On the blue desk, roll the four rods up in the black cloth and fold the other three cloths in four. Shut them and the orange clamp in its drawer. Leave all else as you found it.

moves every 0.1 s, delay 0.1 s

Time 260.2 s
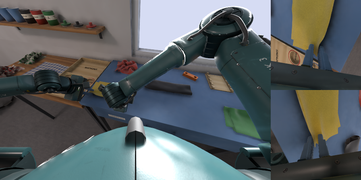C548 R490600320507585553521447582017e550519311 L438599334520585550479553418017e370534261 E500549

R501498503
R500498501 L500499500
R499495498 L500496498
R499492496e498491498 L499492496
R499490495e499491498 L499489495
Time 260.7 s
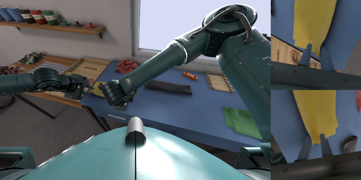C548 R490598321507585553521447582022e551519311 L438597334520585550479553418022e370533261 E500549

R499490494e499492498 L499489495
R499489495 L498490495
R501489495499500500504 L499489496499499500505
R512489496496500501500 L501489500495495501500
R525488498492501501506 L503489504490491502504
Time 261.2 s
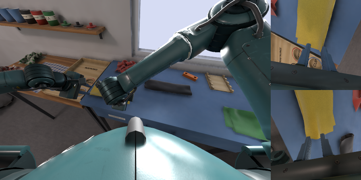C548 R490593318507585552521448583026e551515310 L438592332519585549480552417027e370533258 E500549

R533487499489501502500 L504489507488489502500
R534488499489501502504 L504489507487488502505
R534488498489500501500 L504489506487487502500
R533489499489500501504 L505489506487488502505
R533488499489501501500 L505489506487488502500
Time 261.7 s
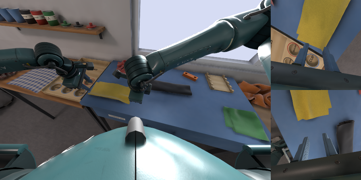C548 R507587317505593535523465591037e573512308 L440586335508595532498532405040e375526271 E500549

R533488498489501501503 L504489506487488502504e518484523
R533488498489501501500 L504489506487488502500
R533488499489501501504 L504489507487488502505
R533488499489501501500 L505490507487488502500
R531489499490500501500 L504490506488489502500
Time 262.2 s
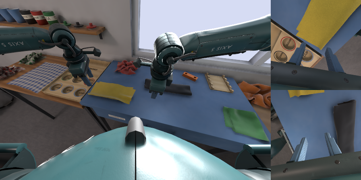C548 R524581317503599516525484595045e594514301 L442580338501600509518509402050e384519283 E500549

R520492499493500501500 L503493503493493501500
L501498501498497500500
hold
R500501500
L501500500500499500500
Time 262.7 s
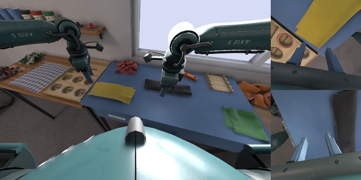C548 R531578316502600508525492596045e603515296 L443578339500600500527500404050e389518288 E500549

L506503500500493500500
L510507500500486500503
L513509500500483500500
L514509500500482500500
L514508500500482500500
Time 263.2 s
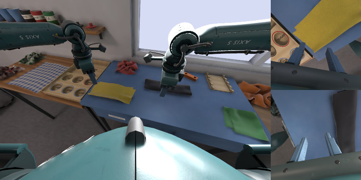C548 R531578316502600508525492596045e603515296 L448581339500600500545500411053e391518290 E500549

L513509500500482500500e509498507
Re499497499 L513509500501482500500e510496507
L514508499501482500500
L514508499500482500503
L513509500500482500500
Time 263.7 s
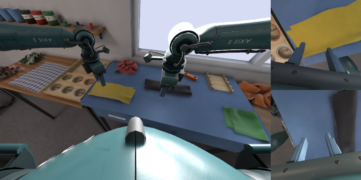C548 R531578316502600508525492596045e603514295 L455585339500600500571500430053e396517294 E500549

L513509500500482500500
L514509500500482500500
L513509500500482500500
L513509500500482500500
L513508500501482500500
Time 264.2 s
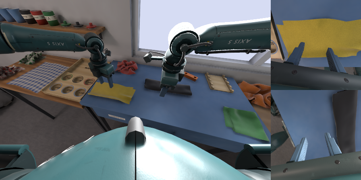C548 R531578316502600508525492596045e603514295 L462590339500600500590500457056e401517298 E500549

L513509500501483500503
L508511500500490500500
L503514500500496500500
L500516500
L500516499
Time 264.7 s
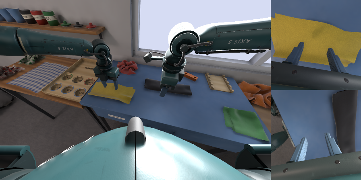C548 R531578316502600508525492596045e603514295 L466596339500600500597500475059e405519301 E500549

L500513500
L500511500e503502502
L500506500
hold
hold
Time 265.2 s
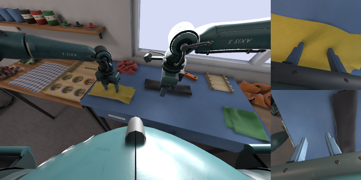C548 R531578316502600508525492596045e603514295 L466601339500600500597500475059e406521302 E500549

L500501500
L500503500
L500505500
L500505500
L500506500
L500505500499500500497
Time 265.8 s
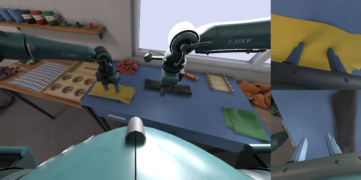C548 R531578317502600508525492596045e603514296 L466602339500600500597500475059e406521302 E500549

L500505500499500501490
L500504499500500501490
L499504499500500501490
L498505499500500501490
L498505500500500501490
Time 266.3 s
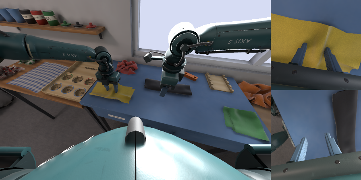C548 R531578316502600508525492596045e603514296 L466602339501600500597499475040e406521302 E500549

L499505499500500501490
L499505500499500501490
L498505500499500501490
L498505500500500501490
L498505499500500501490
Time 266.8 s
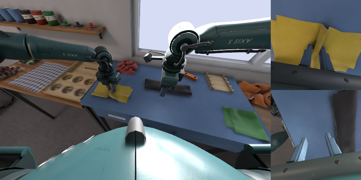C548 R531578316502600508525492596045e603514296 L466602339500600500597500475019e406522302 E500549

L498505499500500501494
L498505499499500501494
L498505500499500501495
L498505500499500501495
L498505500500500500495
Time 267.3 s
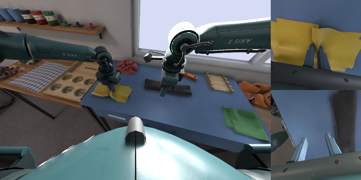C548 R531578316502600508525492596045e603514296 L466602339500600500597500475009e406522302 E500549

hold
hold
hold
L498499499
L498493499
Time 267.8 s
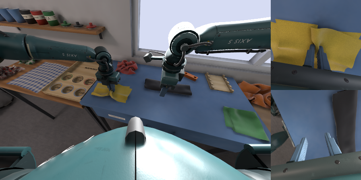C548 R531578316502600508525492596045e603514296 L466602339501600500597499475009e406522302 E500549

L499491500
L501489499
L502484497
L504479496
L505476496
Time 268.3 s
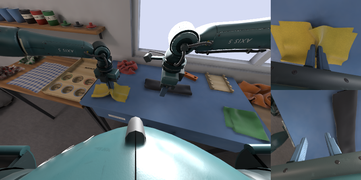C548 R531578316502600508525492596045e603514295 L467595338500600500597500475006e405519301 E500549

L506476495
L505476495500500501500
L506476495
L505477495
L506477495
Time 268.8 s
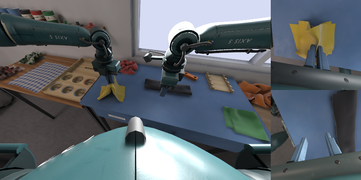C548 R531578316502600508525492596045e603514295 L470583336500600500597500475006e406513299 E500549

L508477493499500499500e502487496
L511478491499500497500
L512478491499499496500
L511478491498499497500
L512478491498500497500
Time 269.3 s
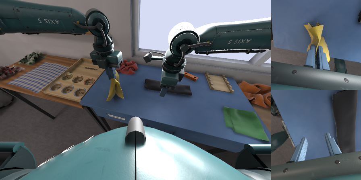C548 R531578316502600508525492596045e603514295 L474571332504600499597496475006e406508297 E500549

L512480492499500497500
L507487495
hold
hold
hold
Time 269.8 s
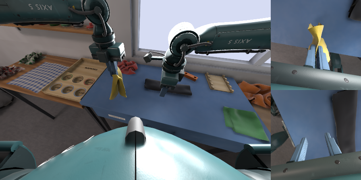C548 R531578316502600508525492596045e603514295 L478564329507600498597493475006e407505296 E500549

hold
hold
hold
hold
hold
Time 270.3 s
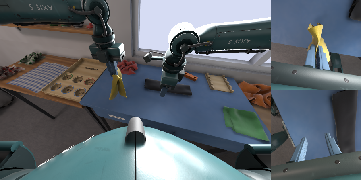C548 R531578316502600508525492596045e603514295 L478564329507600498597493475006e407505296 E500549

hold
hold
hold
hold
hold
hold
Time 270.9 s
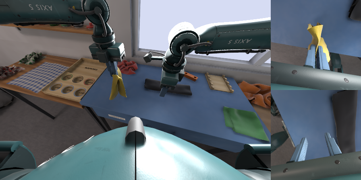C548 R531578316502600508525492596045e603514295 L478564329507600498597493475006e407505296 E500549

hold
hold
hold
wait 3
L504505500500500499500
L508510501
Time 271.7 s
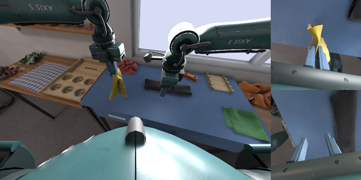C548 R531578316502600508525492596045e603514295 L478564329507600498597493475006e407505296 E500549

L510513501500500499500
L507512501500500498500
L497513502499500495500
L487513504498500493500
L482514505498500492500
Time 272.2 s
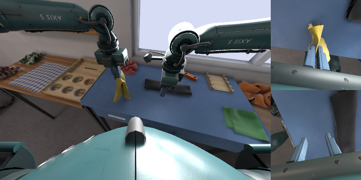C548 R531578316502600508525492596045e603514295 L481570329511599497596489475006e407509298 E500549

L481514505498500492500
L481513505498500492500
L481513505498500492500
L481513505498500492500
L481514505498500492500
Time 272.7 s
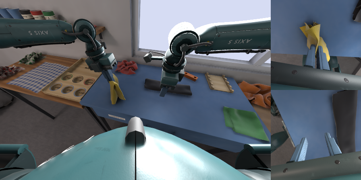C548 R531578316502600508525492596045e603514295 L471577332525597494594474476006e396518294 E500549

L481514505498500492500
L481513505498500493500e486511489
L482513504498500493500
L484513504498500492500
L485514504497500492500
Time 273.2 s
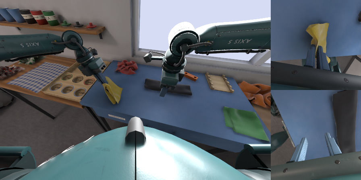C548 R531578316502600508525492596045e603514295 L461584335538592490589461477006e387525288 E500549

L485513504497500492500
L485513504498500492500
L485513504498500492500
L485513504498500491500
L484514504497500490500
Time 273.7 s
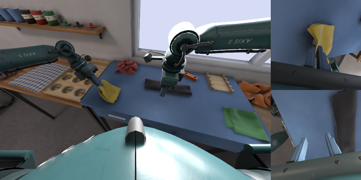C548 R531578316502600508525492596045e603514295 L453591337551585487582447479006e382532283 E500549

L484515504497500488500
L484515504497500489500
L484511504498500493500
L486505505
L491502503
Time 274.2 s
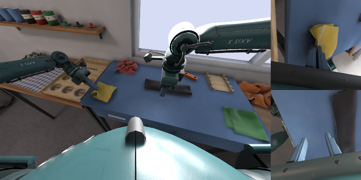C548 R531578316502600508525492596045e603514295 L444598339565574483572433481003e380540281 E500549

hold
hold
L500500500
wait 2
L501499500500500500507
L503497499500500500517
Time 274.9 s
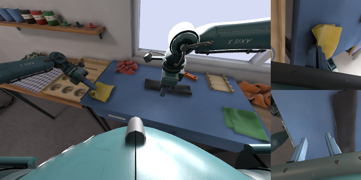C548 R531578316502600508525492596045e603514295 L442599340565574483572433481003e380540281 E500549

L504496499
L503497499
hold
L500499500
L497496501
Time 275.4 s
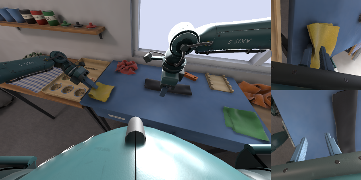C548 R531578316502600508525492596045e603514295 L443597339565574483572433481020e380540281 E500549

L494493502
L492492502
L492493502
L491493503
L492492502
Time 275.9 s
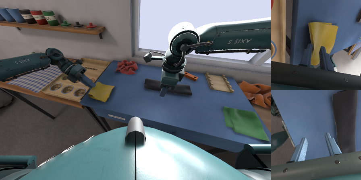C548 R531578316502600508525492596045e603514295 L440594340565574483572433481020e380539280 E500549

L492492502
L493492503500501501504
L498489506503503506500
L504486509507507511505
L507485510508509514500
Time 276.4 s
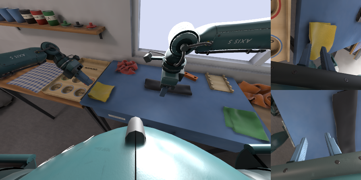C548 R531578316502600508525492596045e603514295 L437589342561578483574437477028e380537280 E500549

L508486511508509515504e513481515
L507486511508509515500e513480513
L507485511509509515504e514480513
L507485511509509515500
L508485511508508515504
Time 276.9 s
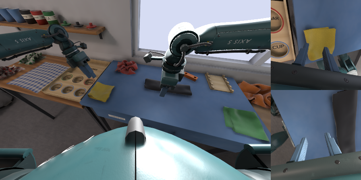C548 R531578316502600508525492596045e603514295 L441582348535593488582463457036e386528287 E500549

L508485511508508515500
L507486510508508514500
L504491506505506509500
hold
hold
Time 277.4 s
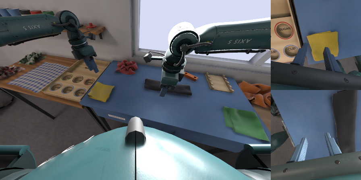C548 R531578316502600508525492596045e603514295 L444575352513599496582487444040e394520293 E500549

R493500509501493499500 L500501504501498499500
R488501518502486497500 L501501508502497499500
R484502522502483496500 L501502511503496499500
R484502522501483497500 L501502511503496499500
R484502522501483497500 L501502510503496498500
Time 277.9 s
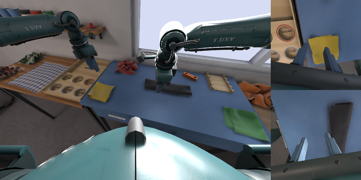C548 R526578323504599511507489599045e597514299 L445576355514599500584488447040e394520293 E500549

R485502522502483497500 L501502510503496498500
R485501522502483497500 L501502510503496499500
R485501522502483497500 L501502511503496499500
R484501522502483497500 L501502511503496499500
R484502522502483497500 L501502511503496499500
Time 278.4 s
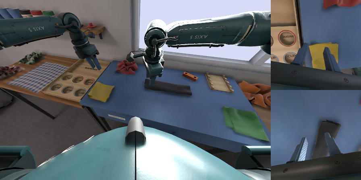C548 R518579335506599514475488596045e587516305 L445577361517598506587488452040e395521294 E500549

R485502522502483497500 L501501510503496499500
R485502522502483497500 L501502510503496499500
R484501522502483497500 L501502510503496499500
R485502522502483497500 L502502510503496499500
R486505522502484497500 L503502512503496499500
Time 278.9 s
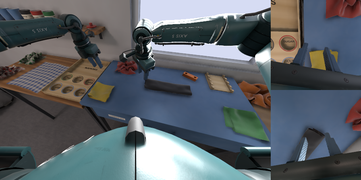C548 R509580346506598519447487584045e577518309 L445578366518598512590489458040e396522295 E500549

R488508523502485496500 L503503514502496498500
R488510523502485496500 L503504515502497498500
R488510523501484496503 L504505515503497498500
R488509523501484495500 L505504514503497499500
R489509523502485495500 L504503514503497499500
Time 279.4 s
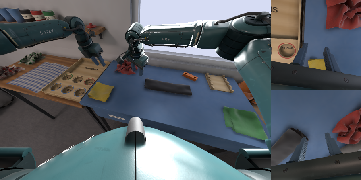C548 R503584358507597523424490565048e567522312 L447580373520596518592488464040e399524298 E500549

R489510522502485496500 L504504515503497499500
R489510523502485496500 L503504515503497498500
R488510523502484495500 L504504515503497498500
R488509523502484495500 L504504514502497499500
R488509522501484495500 L504504514502497499500
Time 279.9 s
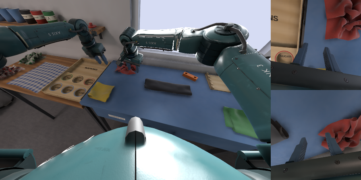C548 R497590370508596527409496541048e556527313 L449582381521595523594487468040e403526301 E500549

R489509521501486496500 L504504513503497499500
R493506514501491497500 L502502509502498499500
hold
hold
hold
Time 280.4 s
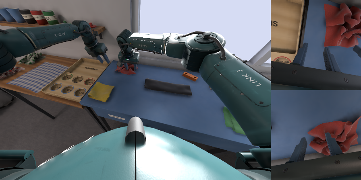C548 R493593377508595530403501525048e546531313 L450583385521594526595487471040e406527303 E500549

hold
R500507503497505503500
R501513507494509505500
R501517508493511506500 L500501500
R501516507494511505500
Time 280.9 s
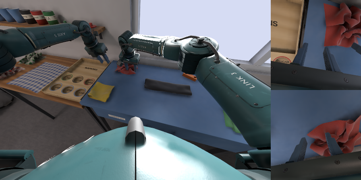C548 R493596379506597524406498533048e544534313 L450583385521594526595487471040e406527303 E500549

R501516505496507503500
R501514503
R501508502
hold
hold
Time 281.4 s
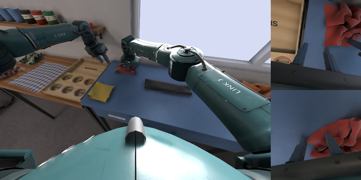C548 R494602380504598519409496541048e538540311 L450583385521594526595487471040e406527303 E500549

hold
R500501501
R500502501
R500504500
R500504501
R501505501
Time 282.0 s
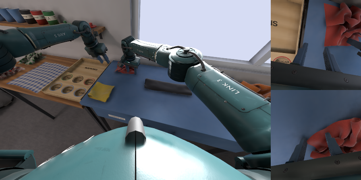C548 R494603381504598519409496541048e537540311 L450583385521594526595487471040e406527303 E500549

hold
R500505501500500500490
R498505501500500500490
R495504502500500501490
R494504501500500501490
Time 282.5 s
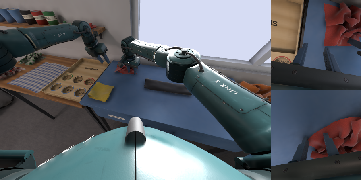C548 R494603381505598519409497542035e536541311 L450583385521594526595487471040e406527304 E500549

R493505501500500501490
R493505500500499501490
R493505500500499501490
R495505500500500500490
R496505499500500500492
